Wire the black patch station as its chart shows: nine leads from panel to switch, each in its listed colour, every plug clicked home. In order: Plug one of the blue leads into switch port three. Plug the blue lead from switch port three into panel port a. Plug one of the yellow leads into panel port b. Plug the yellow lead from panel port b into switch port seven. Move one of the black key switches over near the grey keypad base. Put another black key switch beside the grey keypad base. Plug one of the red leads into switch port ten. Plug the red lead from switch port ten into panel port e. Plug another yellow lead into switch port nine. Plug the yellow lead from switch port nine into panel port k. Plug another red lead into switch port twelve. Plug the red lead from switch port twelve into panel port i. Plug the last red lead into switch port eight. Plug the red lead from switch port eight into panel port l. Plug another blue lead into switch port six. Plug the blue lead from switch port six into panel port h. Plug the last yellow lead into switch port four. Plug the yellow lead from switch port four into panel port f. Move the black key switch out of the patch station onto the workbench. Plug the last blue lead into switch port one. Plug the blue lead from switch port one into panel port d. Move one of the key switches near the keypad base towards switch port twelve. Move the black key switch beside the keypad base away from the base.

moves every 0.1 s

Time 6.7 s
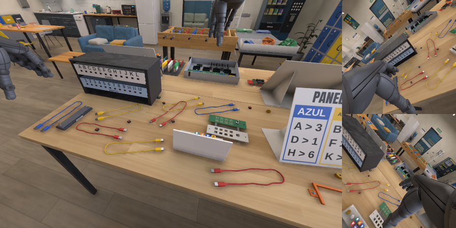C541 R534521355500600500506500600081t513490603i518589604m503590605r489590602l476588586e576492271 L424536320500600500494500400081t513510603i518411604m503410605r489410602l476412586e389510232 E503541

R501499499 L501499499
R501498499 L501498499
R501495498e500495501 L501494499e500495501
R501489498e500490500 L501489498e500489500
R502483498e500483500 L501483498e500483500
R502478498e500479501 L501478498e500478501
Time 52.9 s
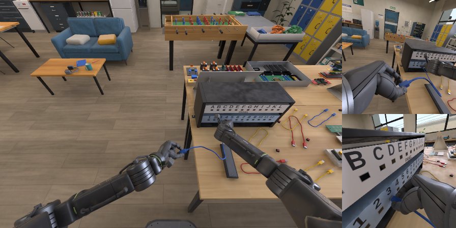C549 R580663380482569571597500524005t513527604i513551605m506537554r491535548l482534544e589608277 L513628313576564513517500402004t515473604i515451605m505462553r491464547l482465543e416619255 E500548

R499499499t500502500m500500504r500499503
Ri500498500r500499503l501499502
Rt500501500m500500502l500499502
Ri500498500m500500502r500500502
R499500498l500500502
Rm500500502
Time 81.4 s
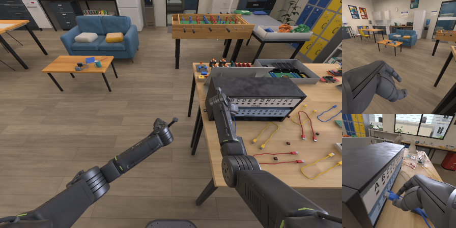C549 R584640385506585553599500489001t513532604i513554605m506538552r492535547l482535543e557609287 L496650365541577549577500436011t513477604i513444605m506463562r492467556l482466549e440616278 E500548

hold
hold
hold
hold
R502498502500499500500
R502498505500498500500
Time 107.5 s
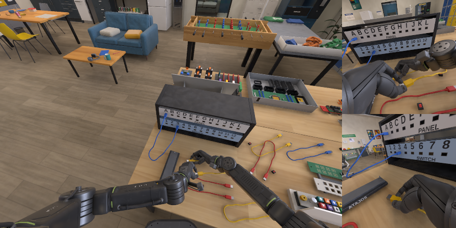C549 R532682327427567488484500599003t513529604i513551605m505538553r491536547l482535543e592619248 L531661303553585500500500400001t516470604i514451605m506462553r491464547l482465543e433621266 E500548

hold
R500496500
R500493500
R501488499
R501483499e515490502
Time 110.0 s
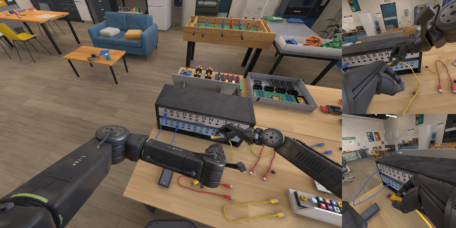C549 R557630333427567489485500599003t513529604i513551605m505538552r491536547l482535543e622588248 L557630308553585500500500400000t511465604i514457605m506463562r491466555l482467549e459591301 E500548

R504493501 Lt502495499i501505499r500500497l501500498
Lm500500497r500500498l500500498
Lt502495498m500500497r500500498
Lt501496498i500502499m500500499r500499499l500499499
Li500502499m500500501r500499500l500499500
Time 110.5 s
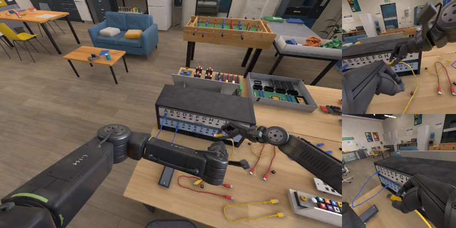C549 R558629333427567490486500599003t513529604i513551605m505538552r491536547l482535543e623587247 L558629309553585500500500400000t511466605i515458605m506463557r491466552l482467547e460590301 E500548

Ll500500501
Li501500500m500500502r500500501
Lt501496499r500500502l500500501
Lm500500502l501500501
Lt502495499r500500501
L499499499t501495499
Lt501496499
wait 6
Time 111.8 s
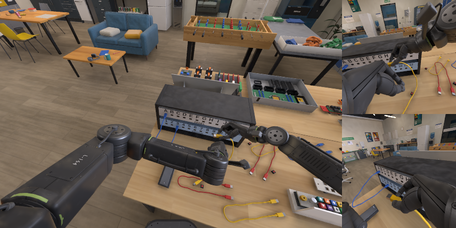C549 R558629333427567490486500599003t513529604i513551605m505538552r491536547l482535543e623587247 L558629309553585500500500400000t511467605i516459605m506463561r492466554l482467548e460590302 E500548

Rt503510497
hold
hold
hold
hold
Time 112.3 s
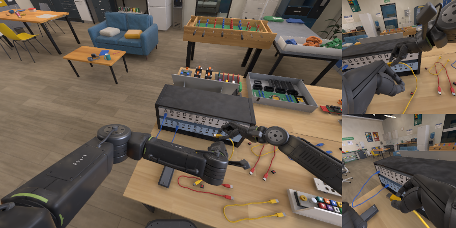C549 R558629333427567490486500599003t514529604i513551605m505538552r491536547l482535543e623587247 L558629309553585500500500400000t511467605i516458605m506463560r492466554l482467548e460590301 E500548

Lm500500499
Lt501496498
Rt500511497 Lt501495498i500501499r500500499
Li500502499m500500499l500500499
R499498499 L498499499i501502499m500500499r500500498
R501491500 L493495499500503500500t501499499i500498500r500500499
R502483502 L486490499500507500500t501507500i499490502m500500502r500500501l500500501
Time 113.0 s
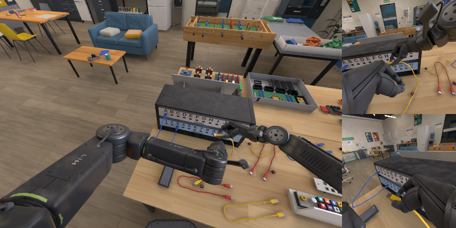C549 R558628334426567490486500599003t513529604i513551605m505538552r491536547l482535543e623586247 L556628309553585499498500400000t511467604i516459605m506463559r492466552l482467547e459590302 E500548

R504477503 L482486499500510500500t501513500i499483502m499500503r500501503
R504475504 L479485500500511500500i499482501
R506474505 L479485500500511500500i498488499m500500502r500500502l500500501
R508474507 L479485500500511500500i498495498l500500501e473484507
R510476508 L480485500500510500500t501500500l500500501e473482507
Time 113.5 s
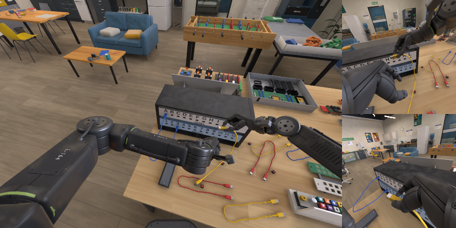C549 R562617336427567490486500599003t513529604i513551605m505538552r491536547l482535543e625582248 L548622309552585490482500402014t512480604i513442606m505463563r492466555l482467549e448585305 E500548

R512478509 L481486500500510500500i499500500
R513480511 L486490499499507500500
R515482511 L492494499t500499500
R514484511
R513487510
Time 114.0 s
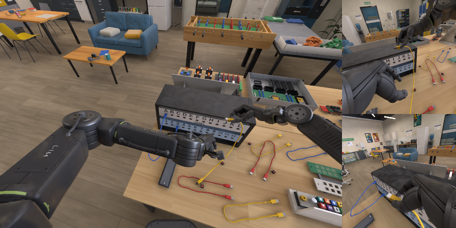C549 R568609342427567490486500599003t513529604i513551605m505538552r491536547l482535543e625580251 L544619309551585486474499403013t513478604i513442606m505463563r492466556l482467550e441580306 E500548

R508491506
R503495502
hold
hold
hold
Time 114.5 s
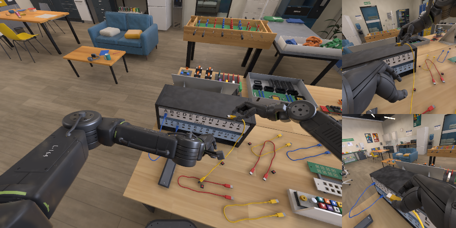C549 R570608343427567490486500599003t513529604i513551605m505538552r491536547l482535543e625580252 L544619309551585486474499403013t513478604i513442606m505463563r492466556l482467550e441580306 E500548

hold
hold
hold
hold
R498499498
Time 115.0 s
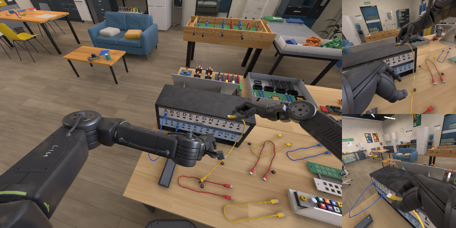C549 R570608343427567490486500599003t513529604i513551605m505538552r491536547l482535543e625580252 L544619309551585486474499403013t513478604i513442606m505463563r492466556l482467550e441580306 E500548

R496499499
R490497503
R484495507
R480492510
R478492511
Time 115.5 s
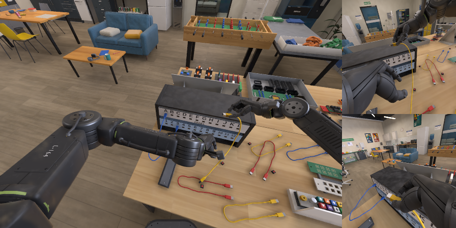C549 R565606346427567489486500599003t513529604i513551605m505538552r491536547l482535543e623582255 L544619309551585486474499403013t513478604i513442606m505463563r492466556l482467550e440580306 E500548

R478492511
R478492511
R478491511
R478490511
R479488511501500500500
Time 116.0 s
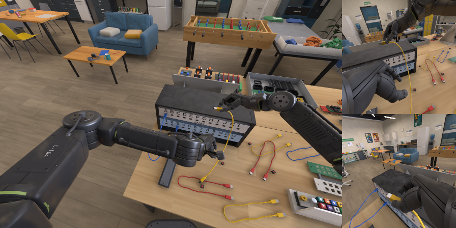C549 R556603351427567490486500599003t513529604i513551605m505538552r491536547l482535543e619585263 L544619309551585486474499403013t513478604i513442606m505463563r492466556l482467550e441580306 E500548

R480487511
R482485511
R482484510
R484485509
R487488507
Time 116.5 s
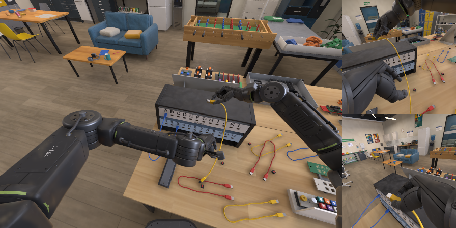C549 R548597356427567490486500599003t513529604i513551605m505538552r491536547l482535543e615586270 L544619309551585486474499403013t513478604i513442606m505463563r492466556l482467550e441580306 E500548

R492492503
hold
hold
hold
R499494498
R498489498
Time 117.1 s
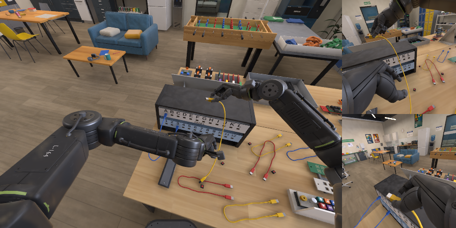C549 R547595357427567490486500599003t513529604i513551605m505538552r491536547l482535543e614585272 L544619309551585486474499403013t513478604i513442606m505463563r492466556l482467550e441580306 E500548

R497485497
R497484496
R497483496
R497484496
R497484496
